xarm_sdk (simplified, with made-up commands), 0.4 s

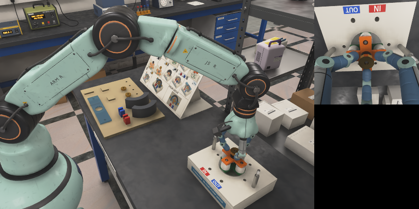R 430 -445 135, 0 0 -100, 75 66 0, 34, tips 0 -25 146, 22 13 147, -22 13 146. Base. Camera -112 -650 691, 58 58 -58, 70 -72 -3
arm.set_servo_cartesian([429.7, -445.2, 134.9, 179.9, 0.1, 131.0])
arm.set_gripper_position(205)
arm.move_thumb(0.0, -25.1, 146.2)
arm.move_index(21.7, 13.0, 146.5)
arm.move_middle(-21.5, 12.8, 146.2)
base.move(0.0, 0.0, 0.0)

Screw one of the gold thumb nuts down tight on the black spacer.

arm.set_servo_cartesian([429.7, -445.3, 135.2, 180.3, 0.1, 182.5])
arm.set_gripper_position(175)
arm.move_thumb(0.0, -21.1, 146.2)
arm.move_index(17.7, 10.0, 146.5)
arm.move_middle(-18.5, 10.8, 146.2)
base.move(-0.2, -0.1, 0.0)
